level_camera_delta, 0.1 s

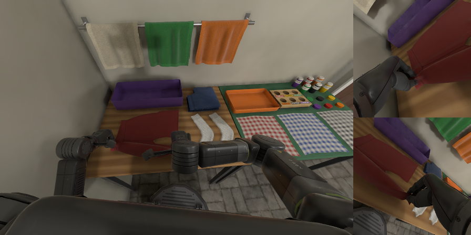R -1 505 217, -1 100 0, -7 0 100, 0, tips 16 38 125, 22 53 126, 4 51 126, -13 47 122, -28 49 109. L -324 574 269, 0 100 0, 8 0 -100, 0, tips 15 -35 125, 21 -50 126, 3 -49 125, -13 -47 122, -28 -49 110. Base. Head 5 52. Camera 1419, 0 80 61, 100 0 0

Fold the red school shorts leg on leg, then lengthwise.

R499481518500500500500t503537480i497478490m501490494r500501500l500500500 L499492510500500500499t505461481i498520490m502509495r500500500l500499500 B500500500
